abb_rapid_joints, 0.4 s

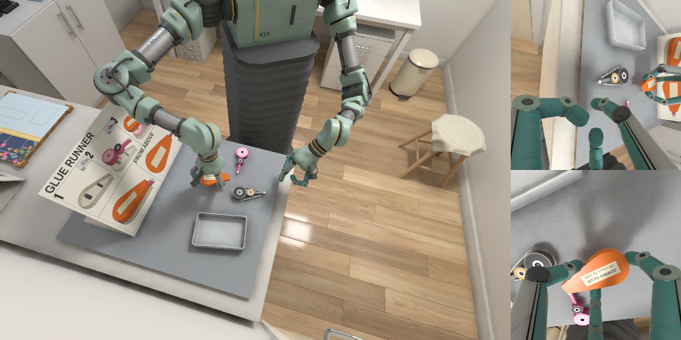R joints 70 59 -89 109 -134 94 5, 437 -322 63, 0 0 -100, -95 -32 0, 60, tips 0 -30 146, 48 27 146, -25 14 146. L joints 45 11 -49 88 -144 86 -54, 520 -92 87, 10 -66 -75, 11 -74 67, 9, tips 0 0 147, 16 -9 108, -16 -9 108. Torso joints 472. Base. Camera 864 -320 859, -46 16 -87, 29 96 3
T_ROB_R: MoveAbsJ [69.8,58.9,-88.5,109.0,-133.5,94.1,4.8], vmax, fine, tool0;
T_ROB_R: g_MoveTo 60.0;
T_ROB_R: Set_thumb [0.0,-30.3,145.6];
T_ROB_R: Set_index [47.7,27.4,146.5];
T_ROB_R: Set_middle [-25.1,13.8,146.1];
T_ROB_L: MoveAbsJ [44.6,11.0,-49.2,88.4,-143.9,86.3,-54.4], vmax, fine, tool0;
T_ROB_L: g_MoveTo 8.8;
T_ROB_L: Set_thumb [0.0,-0.1,146.8];
T_ROB_L: Set_index [16.2,-9.2,107.9];
T_ROB_L: Set_middle [-16.0,-9.1,107.9];
Set_torso [472.1];
Set_base [0.0,0.0,0.0];

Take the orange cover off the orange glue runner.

T_ROB_R: MoveAbsJ [65.7,58.4,-88.8,106.5,-134.7,89.7,5.6], vmax, fine, tool0;
T_ROB_R: g_MoveTo 45.2;
T_ROB_R: Set_thumb [0.0,-2.1,132.4];
T_ROB_R: Set_index [8.2,4.1,134.5];
T_ROB_R: Set_middle [11.6,-8.4,121.2];
T_ROB_L: MoveAbsJ [44.7,10.9,-49.2,88.3,-143.8,86.4,-54.3], vmax, fine, tool0;
T_ROB_L: g_MoveTo 8.6;
T_ROB_L: Set_thumb [0.0,-0.5,146.7];
T_ROB_L: Set_index [15.8,-8.7,108.6];
T_ROB_L: Set_middle [-16.1,-9.3,107.8];
